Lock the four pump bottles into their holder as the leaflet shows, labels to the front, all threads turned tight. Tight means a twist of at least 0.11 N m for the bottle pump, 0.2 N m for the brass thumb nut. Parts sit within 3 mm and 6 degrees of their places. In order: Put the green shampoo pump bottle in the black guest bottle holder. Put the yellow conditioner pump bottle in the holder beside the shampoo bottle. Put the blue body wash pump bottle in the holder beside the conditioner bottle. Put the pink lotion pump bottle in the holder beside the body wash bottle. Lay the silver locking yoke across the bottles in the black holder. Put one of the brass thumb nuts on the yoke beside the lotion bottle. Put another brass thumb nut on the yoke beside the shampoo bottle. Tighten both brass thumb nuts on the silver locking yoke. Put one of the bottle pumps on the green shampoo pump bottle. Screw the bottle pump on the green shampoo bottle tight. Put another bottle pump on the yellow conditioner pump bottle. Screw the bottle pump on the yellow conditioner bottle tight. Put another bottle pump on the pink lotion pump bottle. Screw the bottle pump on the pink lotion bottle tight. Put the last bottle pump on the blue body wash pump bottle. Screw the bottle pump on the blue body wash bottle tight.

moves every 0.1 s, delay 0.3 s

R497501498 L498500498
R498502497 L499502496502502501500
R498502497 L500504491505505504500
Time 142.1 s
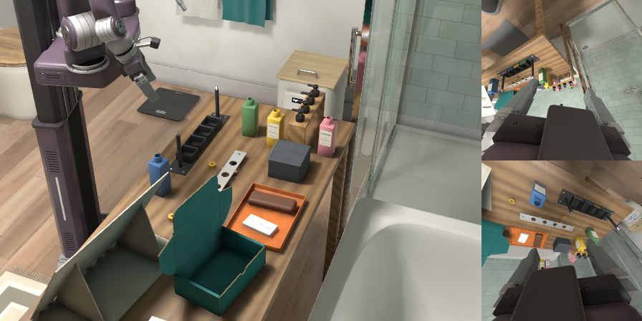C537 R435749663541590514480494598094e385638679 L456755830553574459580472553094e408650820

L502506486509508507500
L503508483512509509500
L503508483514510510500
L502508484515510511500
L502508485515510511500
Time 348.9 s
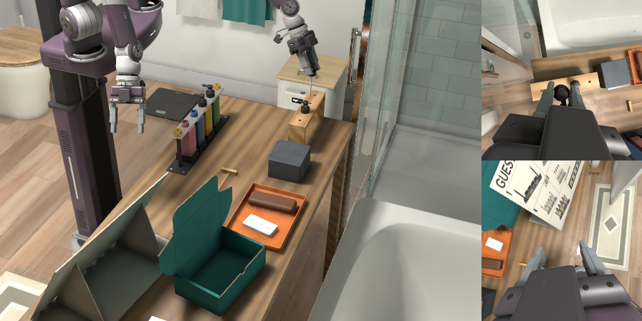C537 R418769636497584445400500505069e400657686 L559773735536588468433500425030e483684772

R499499500 L445500479
L445501480500499501500
L445501480
L445501480
L445502480
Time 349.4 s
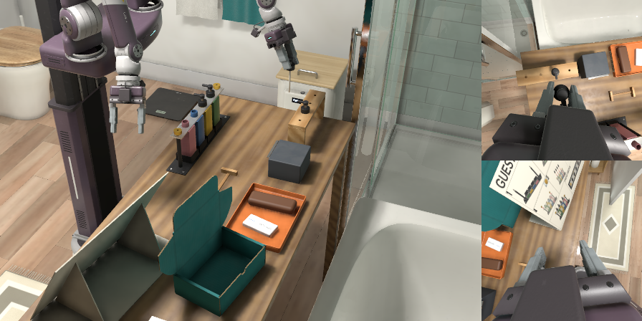C537 R418769636497584445400500505069e400657686 L538766726536588469434500425030e471668767

L445502479500500501500
L446501479500499501500
L445501479
L446501479
L446501479
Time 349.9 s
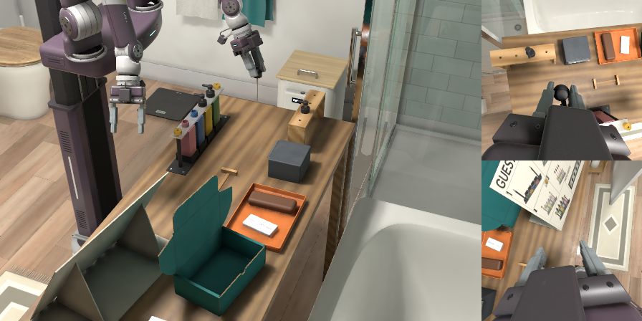C537 R418769636497584445400500505069e400657686 L510767716536588469435500424030e457660760

L446501479500499500500
L446501480
L446501480
L448500480500500501500
L451501482
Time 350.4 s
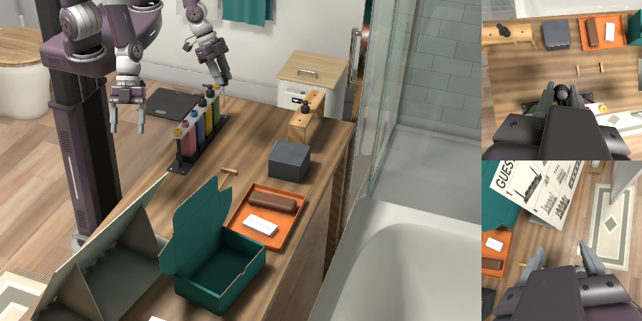C537 R418769635497584445400500505069e400657686 L483767704537588470437500423030e443656749

L460501486
L472500490499500501500
L485499496
hold
L500500501500500500500
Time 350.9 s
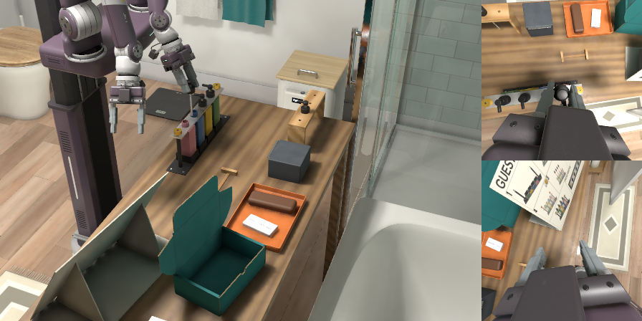C537 R418769635497584445400500505069e400657686 L458768694537588471437501422030e428655742

L500500501
hold
L499500501
L499507501499499500500
L499515502499499499500
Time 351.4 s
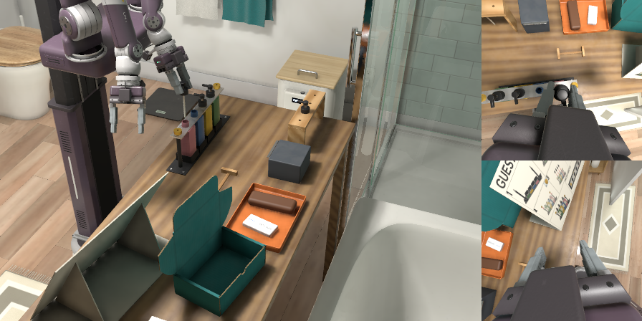C537 R418769635497584445400500505069e400657686 L455768693537588471437500422030e426656741

L499522502
L499526501
L500532501
L500537501
L500534501
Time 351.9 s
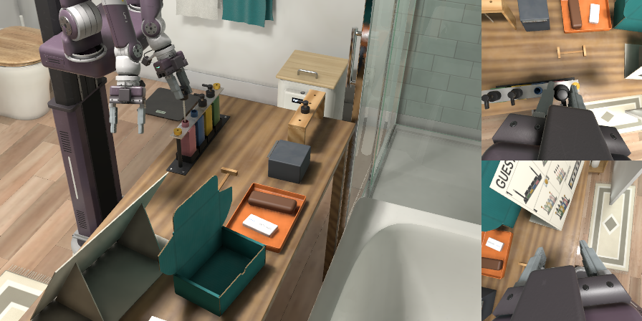C537 R418769635497584445400500505069e400657686 L454774693538588471438500421030e426660737

L499525501
L499513502
hold
hold
hold
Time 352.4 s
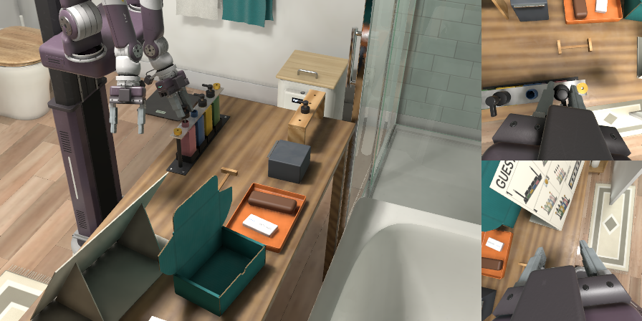C537 R418769635497584445400500505069e400657686 L455791693538588471438501421030e428673729

hold
hold
L500500501
L501500502
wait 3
L499505501500499500500
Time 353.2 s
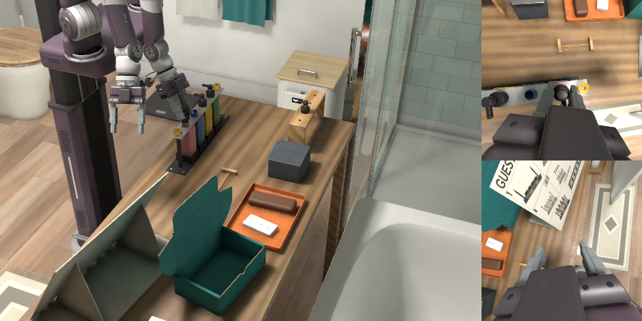C537 R418769635497584445400500505069e400657686 L455792693538588471438500421030e428675728

L498510502
L498512502500499500500
L499510501
hold
L500501501
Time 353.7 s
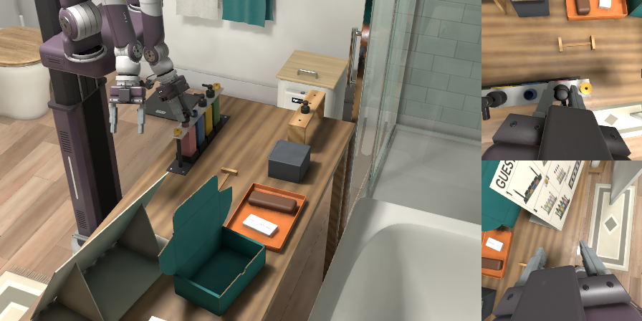C537 R418769635497584445400500505069e400657686 L455795693538588471439501421030e428677727

hold
hold
L500499501
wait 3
L499499501500500500516
hold
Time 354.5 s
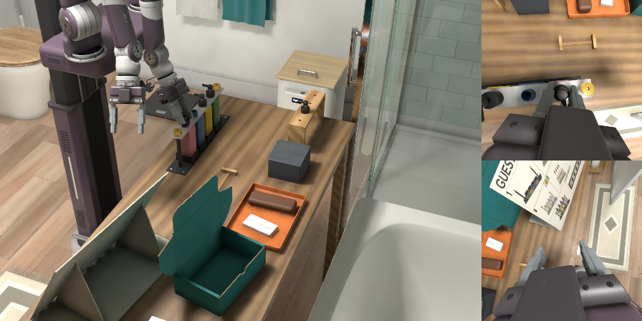C537 R418769635497584445400500505069e400657686 L455797693538588471439500421030e429679726

hold
hold
L500500501500500502504
L500500501500500507500
L499500501499500513500
L498499500499501517500
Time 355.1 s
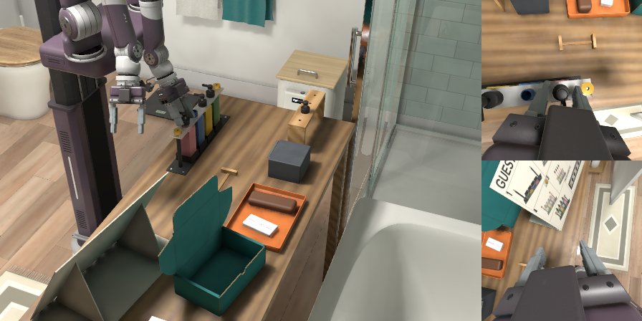C537 R418769635497584445400500505069e400657686 L454797693538588472439500421046e429679726

L499499502500500517500
L500500504503498512500
L501500503504496508500
L499500501505495506500
L498499499504495506500
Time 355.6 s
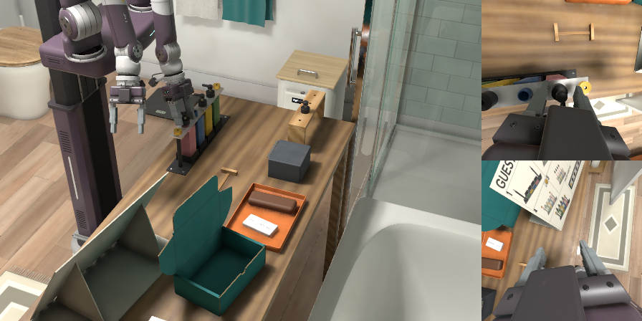C537 R418769635497584445400500505069e400657686 L454797693518594471440487421050e436677731

L498501501506494507500
L499503502511489508500
L500504503515486507500
L503503503515485504500
L500502502511489504500
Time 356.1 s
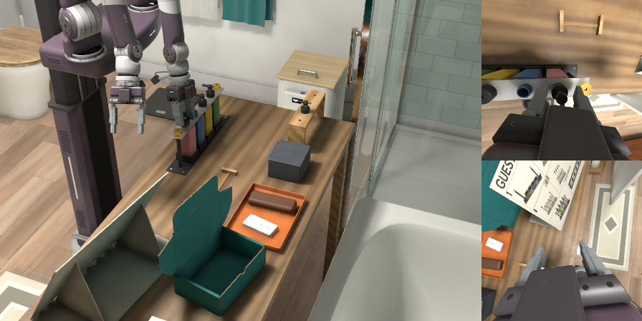C537 R418769635497584445400500505069e400657686 L454798693507598479449486415050e440677729

L499501501505495502500
hold
hold
L498499503500500500494
L498499504500500500467
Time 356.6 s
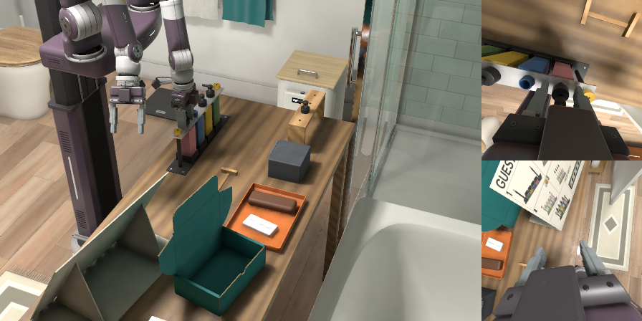C537 R418769635497584445400500505069e400657686 L454799693500600501468501405050e441682726

L498499503
hold
hold
hold
L499500502
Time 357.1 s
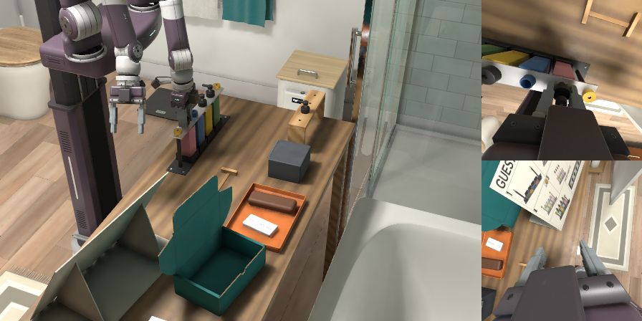C537 R418769635497584445400500505069e400657686 L454799694501600500468501405031e441681726

L499501502500501500500
L499501502500507500500
L499501501500516500500
L499501501500532500500
L499501502500547500500
L500501502500554500500
L500501502501556499500
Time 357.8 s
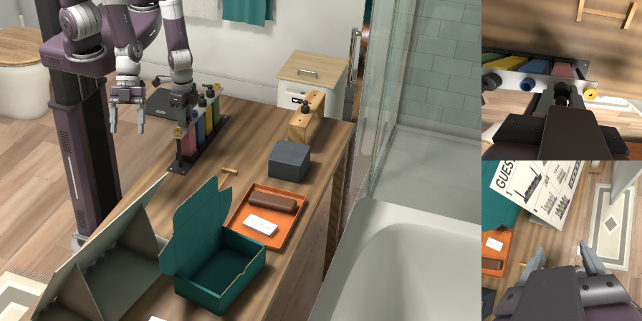C537 R418769635497584445400500505069e400657686 L453799694501600500453501412031e440681726

L499501502501556499500
L500501502501556499500
L500501502501556499500
L500501502500556499500
L500501502500556498500
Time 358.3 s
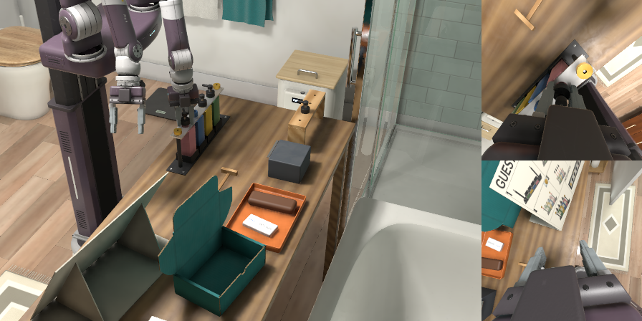C537 R418769635497584445400500505069e400657686 L453800694500600500401500488031e441681726

L500501502500556498500
L500501502500556498500
L500501502500557499500
L501501501500557499500
L501501501500557499500
